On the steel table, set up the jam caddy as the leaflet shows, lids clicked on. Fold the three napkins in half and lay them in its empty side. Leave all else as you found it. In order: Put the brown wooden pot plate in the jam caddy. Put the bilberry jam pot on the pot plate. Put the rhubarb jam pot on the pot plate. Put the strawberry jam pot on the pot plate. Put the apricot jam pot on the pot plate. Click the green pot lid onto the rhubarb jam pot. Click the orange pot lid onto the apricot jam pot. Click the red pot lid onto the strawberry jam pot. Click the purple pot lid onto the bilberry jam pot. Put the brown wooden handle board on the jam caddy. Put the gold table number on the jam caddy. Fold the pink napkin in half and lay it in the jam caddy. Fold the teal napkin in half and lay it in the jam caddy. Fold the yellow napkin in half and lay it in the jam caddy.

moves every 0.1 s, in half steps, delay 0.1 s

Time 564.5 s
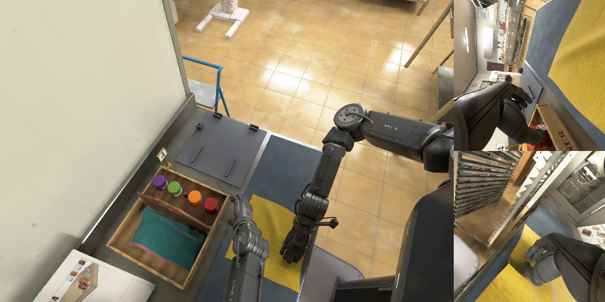C558 R549710281500600499457499410007t515539598i517557604m503560603r489563603l477564592e595648364 L499688307449582527458503409050t512492604i518430606m503429605r489429602l477427592e500632205

Rt498480504i501508502m500502501r500501500l500501500
R503504503t499482502i501512501m500506501r500503500l500503500
Rt499480502i501512501m500505501l500501500
Rt499477501i501513500m500506500
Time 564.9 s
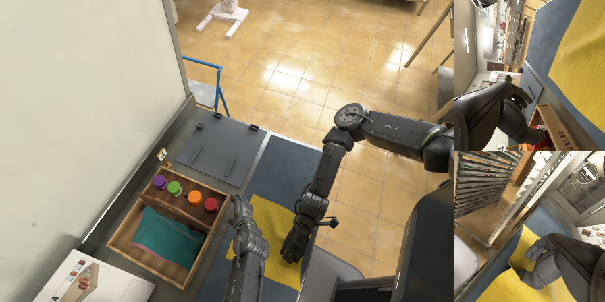C558 R549710281500600499457499410030t513521603i518563605m504565605r489566602l477568592e595647364 L499688307449582527458503409050t512492604i518430606m503429605r489429602l477427592e500632205

Rt499483500
Rt499487500i500510500
Rt500496500i500502500m500501500r500499500l500498500
Rt501514499i499488499m500496500r500495500l500495500
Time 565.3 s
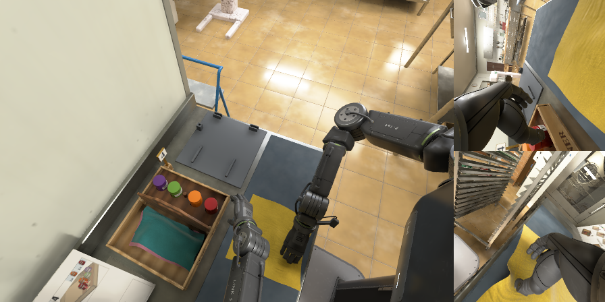C558 R549710281500600500457500410049t513510604i518574606m504569605r489568602l477570592e595647364 L499688307449582527458503409050t512492604i518430606m503429605r489429602l477427592e500632205

R503506503t502529494i499479497m500491499
Rt503538489i499475496m500489498
Rt503533489i500481496m500489498r500496500l500496500
R501504502t499482504i500510502m500500501r500502500l500502500
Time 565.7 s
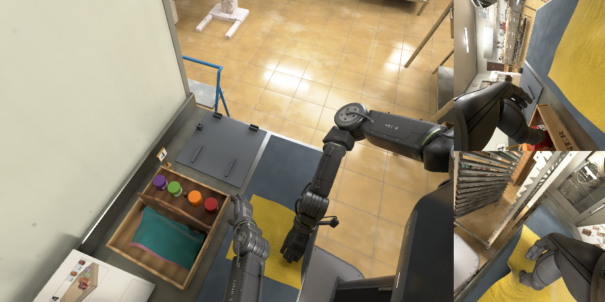C558 R549710282500600499457499410007t514538598i517552603m503564604r489563602l477565592e595647364 L499688307449582527458503409050t512492604i518430606m503429605r489429602l477427592e500632205

R503502503t498471508i500516503m500504502r500504500l500504500
Rm500506502
Rt499486502i500512502
Rt499489501i501508501m500505501
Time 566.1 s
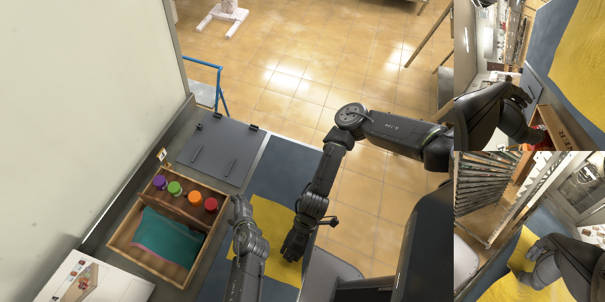C558 R549710282500600499457499410030t513520603i517562605m503564605r489566602l477568592e595647365 L499688307449582527458503409050t512492604i518430606m503429605r489429602l477427592e500632205

R501500498500500500500t499489501i501508501
Rt500488501m500504501
Rt500489501i501507500
hold
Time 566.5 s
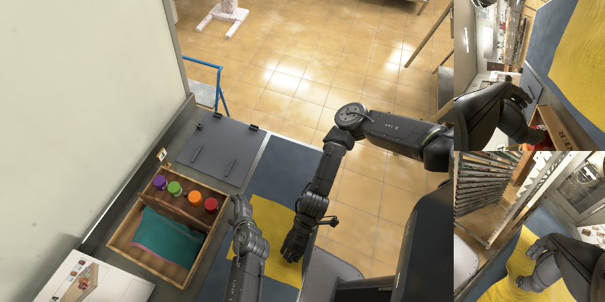C558 R549710282500600499457499410043t512513604i518569606m504567606r489566602l477568592e595647365 L499688307449582527458503409050t512492604i518430606m503429605r489429602l477427592e500632205

Ri500498500
Ri499496500m499501500
R504498501t500496500
R504494501t500497500i500497500m499500500
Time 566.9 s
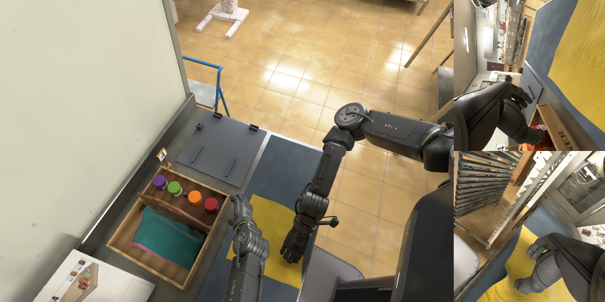C558 R549710281500600499457499410046t512510605i518569606m503568606r489566602l477568592e595647365 L499688307449582527458503409050t512492604i518430606m503429605r489429602l477427592e500632205

R502488501t500499500m500499500
R502482501t500503500i500499500m501498500
R504478501t500505500
R504476501502500501500t500499500
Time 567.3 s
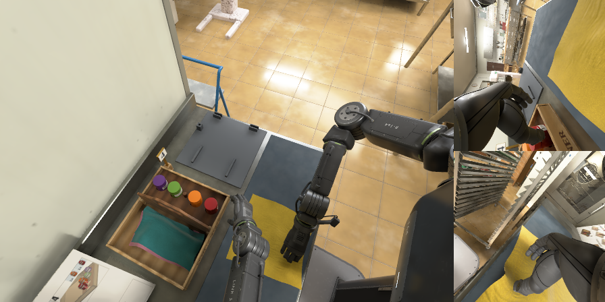C558 R549708282500600499457499410045t512509605i518566606m503567606r489566602l477568592e595646365 L499688307449582527458503409050t512492604i518430606m503429605r489429602l477427592e500632205

R505478504500500500500t500505499i500497499m500498499
R507482506t500504500i500498500r500498500l500498500
R509486511498500501500i500498500m500497500r500497500l500497500
R511488513495500503500t500503500i500498500m500499500r500494500l500495500
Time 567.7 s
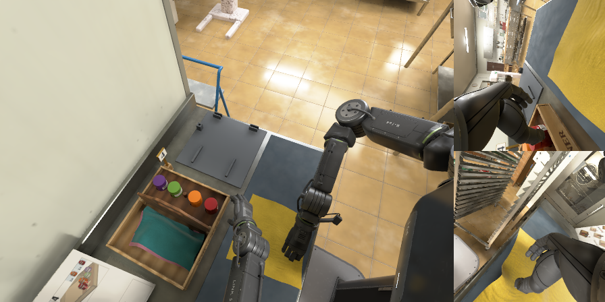C558 R550704283500600499457499410039t513513605i518564605m503565605r489566602l477567592e596644367 L499688307449582527458503409050t512492604i518430606m503429605r489429602l477427592e500632205

R512488516495500503500t501508499i500495500m500497500
R512490516495500503500t500504500i500496500m500497500r500497500
R512492516495500503500t500505500i500495500m500495500r500496500l500496500
R512494516495500503500t499503500i500495500m500495500r500495500l500495500
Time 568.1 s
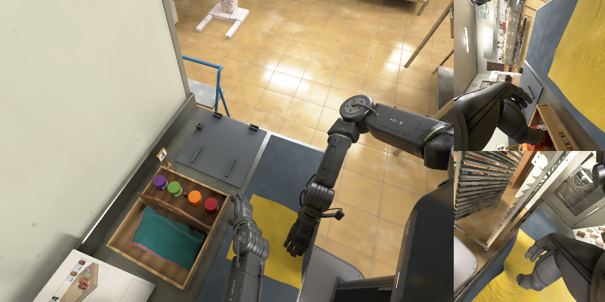C558 R551702285498600496457496410029t513519604i518560605m503562605r489560602l476563592e600643370 L499688307449582527458503409050t512492604i518430606m503429605r489429602l477427592e500632205

R511496518495500503500t500504500i500495500m500495500r500495500l500495500
R513496518493500502500t500505500i500495500m500495500r500495500l500495500
R513500520493500502500i500496500m500495500r500495500l501495500
R513502520493500502500t500504500i500495500m500495500r500495500l501494500
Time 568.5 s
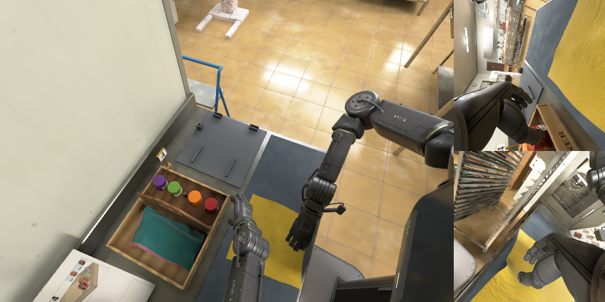C558 R553702288496600493457492410019t513523605i518554605m504555605r489554602l476557592e604641372 L499688307449582527458503409050t512492604i518430606m503429605r489429602l477427592e500632205

R513504520495500503500t500505500i500495500m500495500r500495500l500495500
R513504520495500503500t500505500i500495500m500495500r500495500l500495500
R513504518495500503500t500505500m500495500
R512504516t500502500i500499500m500499500r500496500l500496500
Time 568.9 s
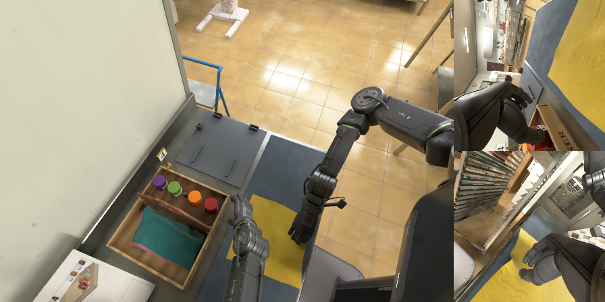C558 R555702292495599490457489410009t513528605i518549605m504550605r489549602l477551592e608639374 L499688307449582527458503409050t512492604i518430606m503429605r489429602l477427592e500632205

R509504513498500501500t500507498i500496499m500498499r500495500l500494500
R506502508498500501500t500504500i500496500m500496500r500496500l500496500
R505500506t500504500i500495500r500497500l500497500
Rt500502500m500496500
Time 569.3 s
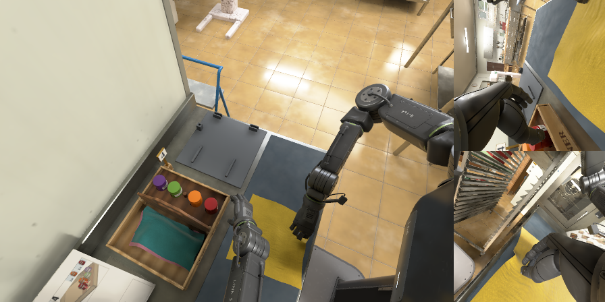C558 R556703294494599488457486411000t513534604i518545605m504546605r489543602l477545592e611638375 L499688307449582527458503409050t512492604i518430606m503429605r489429602l477427592e500632205

Rm500499499
Rt501509497i499494498m500498499
Rt501515494i499491496m500497498
Rt502516494i499491496
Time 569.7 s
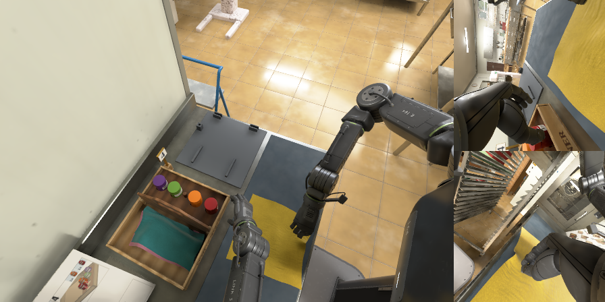C558 R556703294494599487457486411000t512536604i517543606m503543604r489542602l476544592e611638375 L499688307449582527458503409050t512492604i518430606m503429605r489429602l477427592e500632205

Rt501505498i500496498m500499500
Rt501501500i500497499m500501501
hold
Rt501501499i500497499
R501502498
R503504497i500497499m500499500
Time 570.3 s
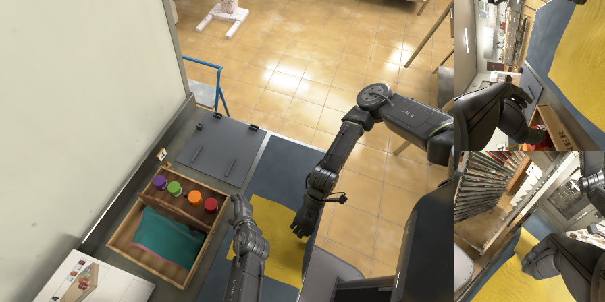C558 R556703294494599487458486411000t512536604i518543606m503543605r489542602l476544592e611638375 L499688307449582527458503409050t512492604i518430606m503429605r489429602l477427592e500632205

R504508495502500501500
R504508495502500499500t501503500i499497499
R504510495502500499500
R504510495502500499500
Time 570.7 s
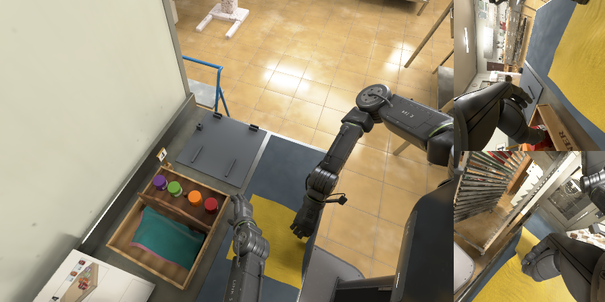C558 R556704294494599488458487410000t512535604i518543606m503543605r489542602l476544592e611639375 L499688307449582527458503409050t512492604i518430606m503429605r489429602l477427592e500632205

R504510495502500499500
R504508495502500499500t501504499i500496499
R504508495
R504508495502500501500
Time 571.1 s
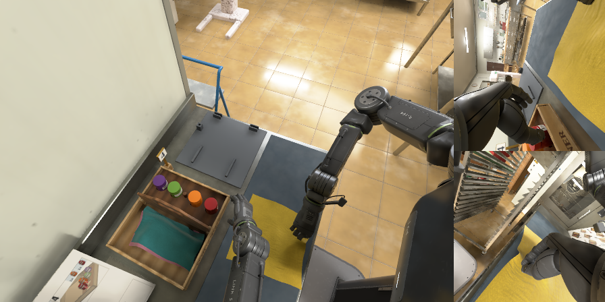C558 R557706293495599489457488410000t512536604i518543606m503543605r489542602l476544592e610640374 L499688307449582527458503409050t512492604i518430606m503429605r489429602l477427592e500632205

R502510494502500501500
R500508494t501504499m500499500
R500508494
R498508493i500497499
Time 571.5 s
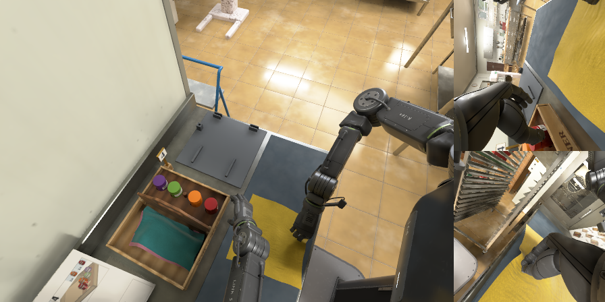C558 R557708293495599490457489410000t512536604i518543606m503543605r489542602l476544592e610642373 L499688307449582527458503409050t512492604i518430606m503429605r489429602l477427592e500632205

R498508491
R498506491
R498506491t501506498i499495498m500498499r500496500l500496500
R498504491t502513495i499491496m500496498
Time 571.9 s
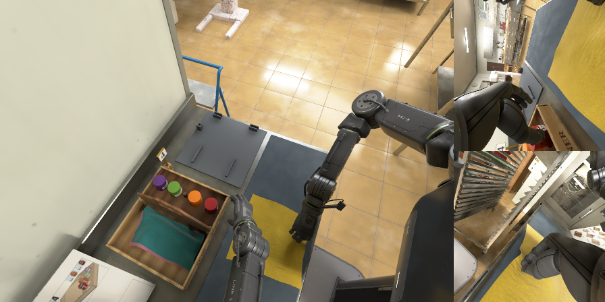C558 R556709292495599490457489410000t512536604i518542606m503542605r489542602l476544592e609643372 L499688307449582527458503409050t512492604i518430606m503429605r489429602l477427592e500632205

R497504489t503519492i498489495m501495497
R497504489
R498504491i499491496
R498504493
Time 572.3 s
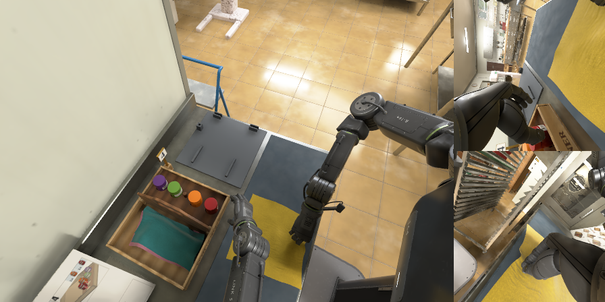C558 R556710290495599490457489410000t510536604i515541605m504542605r489539602l476540592e608644372 L499688307449582527458503409050t512492604i518430606m503429605r489429602l477427592e500632205

Rm500495498
hold
hold
R503496497
R502488494t504521490i499488495m500494497
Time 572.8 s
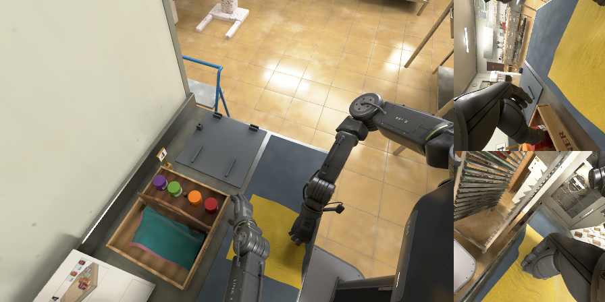C558 R555710290495599490457489410000t511537604i518541605m504542605r489539602l476540592e608644371 L499688307449582527458503409050t512492604i518430606m503429605r489429602l477427592e500632205

R501482488503500497500t504513494i499493497m500498498r500503500l500503500
R500480479507500496500t503504499i500498499m500500499r500504500l500505500
R500484473510500495500t503491501i501509501m500507500r499511500l500510500
R496490470509500496500t502495501i501503500m500502500r500505500l500505500
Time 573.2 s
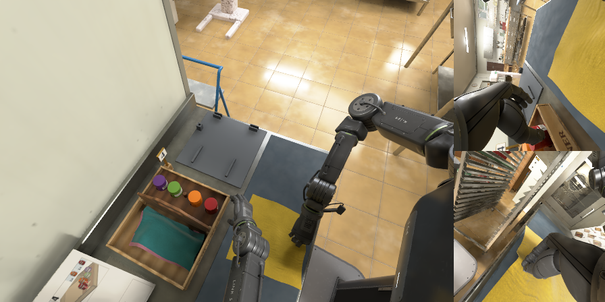C558 R555707288497600493457492410000t511538604i517543606m504543605r489541602l476543592e605645370 L499688307449582527458503409050t512492604i518430606m503429605r489429602l477427592e500632205

R496494472509500496500t501491501i500507500m500507500r500508500l501506500
R496496476507500498500t500489500i500510499m500510500r501509500l500509500
R499498483t500487500i500512500m500512500r500512500l500509500
Rl500508500
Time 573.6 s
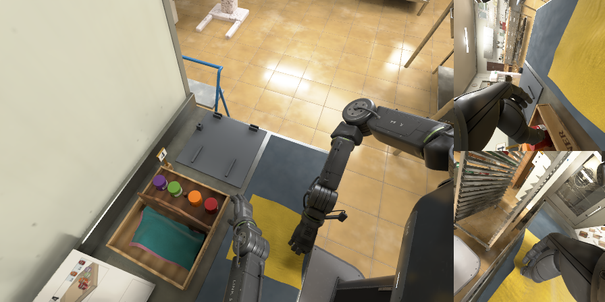C558 R554706283499600498457497410013t512527605i517552605m503553605r489552602l477553592e601647367 L499688307449582527458503409050t512492604i518430606m503429605r489429602l477427592e500632205

Rr500505500l500506500
hold
hold
hold
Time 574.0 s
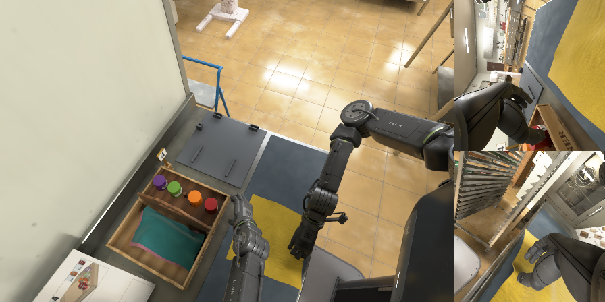C558 R554706283499600498457498410027t512519604i518559606m503559605r489559602l476561592e601647367 L499688307449582527458503409050t512492604i518430606m503429605r489429602l477427592e500632205

hold
R503500497
R504504495
R504506495
R504506495
R503508497
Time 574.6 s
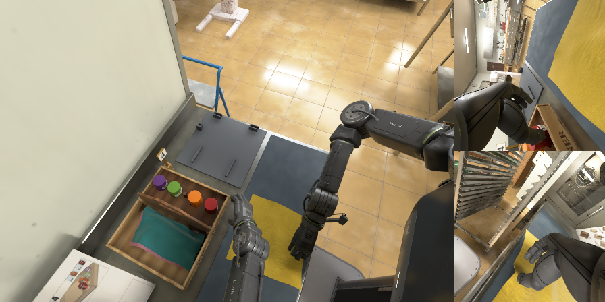C558 R554707282499600498457498410027t512519604i518559606m503559605r489559602l476561592e601648367 L499688307449582527458503409050t512492604i518430606m503429605r489429602l477427592e500632205

R503508497
R502508499
R502508499
R502508499
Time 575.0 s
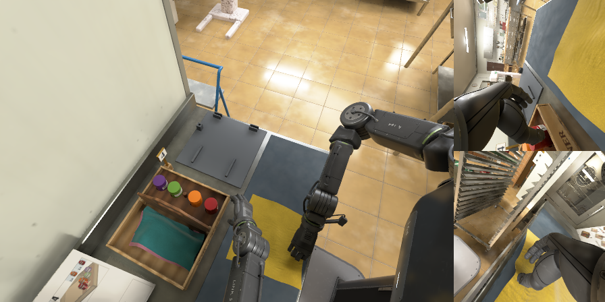C558 R554709282499600498457498410027t512519605i518559606m503559605r489559602l476561592e601649366 L499688307449582527458503409050t512492604i518430606m503429605r489429602l477427592e500632205

R502508499
R502508499
R502508499
R502508501
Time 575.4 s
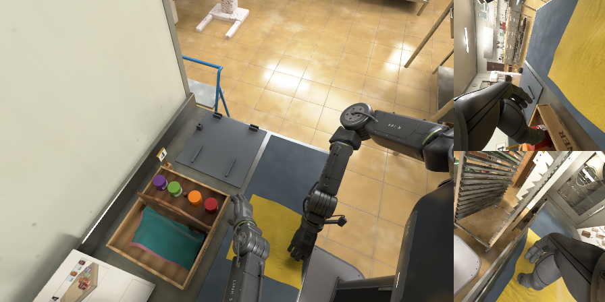C558 R554710282499600498457498410027t512519604i518559606m503559605r489559602l476561592e601649366 L499688307449582527458503409050t512492604i518430606m503429605r489429602l477427592e500632205

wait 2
Rt501502500i500498500m500498500r500498500l500499500
R502506501500500500500t501512498i500492498m500497499r500493500l500493500
Rt502523493i500486496m500494498
R502506501t504534486i499481494m500491497
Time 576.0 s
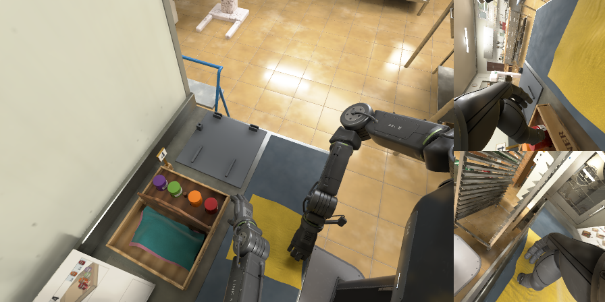C558 R555710282499600499457498410023t512521604i518555605m503557605r489555602l476557592e601649366 L499688307449582527458503409050t512492604i518430606m503429605r489429602l477427592e500632205

Rt504533485i499485495m500491497r500497500l501497500
Rt499486505i500509503m500502502r500503500l501503500
Ri501510503
Ri501511503
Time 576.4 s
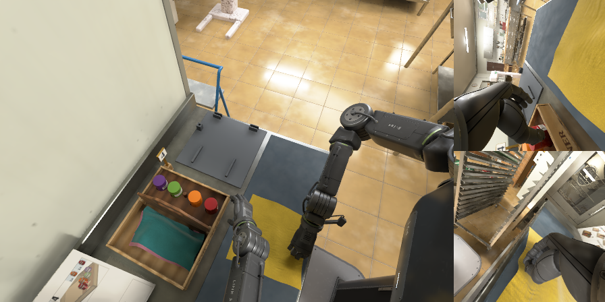C558 R555710282499600498457498410000t513537600i517547603m503550603r489553602l477555592e601649366 L499688307449582527458503409050t512492604i518430606m503429605r489429602l477427592e500632205

Rt500490503i501511503m500505502
Rt500490502i501510502m500504501
Rt500489502i501510502m500504501
R502500499t500488502m500504501
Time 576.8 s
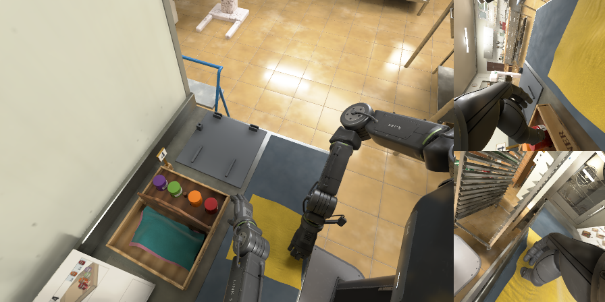C558 R554710282499600498457498410013t513529603i518554605m504555605r489556602l477557592e601649366 L499688307449582527458503409050t512492604i518430606m503429605r489429602l477427592e500632205

Rt499489502
Rt499490502i500507501
Rm500499500
R502502501i500503500m500498499
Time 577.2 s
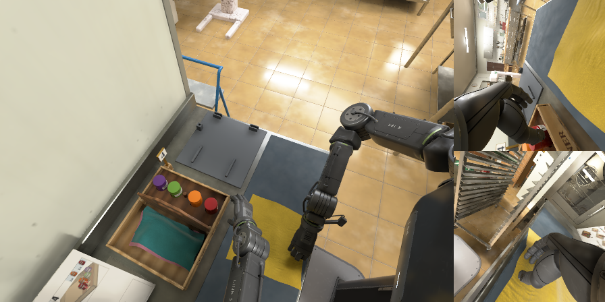C558 R554710282499600498457498410023t513523604i518560606m503558606r489556602l477557592e601649366 L499688307449582527458503409050t512492604i518430606m503429605r489429602l477427592e500632205

Rt500493501i499500500
Rt500499501i500494500m500497500r500498500l500499500
R501506502t501508498i500493498m500498499r500496500l500496500
R501508502t502523492i500486496m500494498
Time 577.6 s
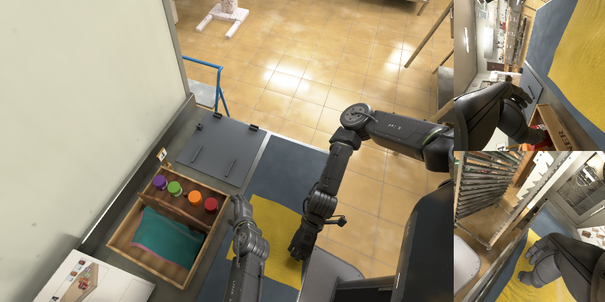C558 R554710282499600498457498410020t513523605i518557606m504555605r489554602l477556592e601649366 L499688307449582527458503409050t512492604i518430606m503429605r489429602l477427592e500632205

R501508502t504535484i499481493m500491497r500496500l500496500
Rt504533483m500492497
Rt503518490i499489496m500493498r500498500l500498500
Rt500485506i500506502m500504502r500501500l500500499
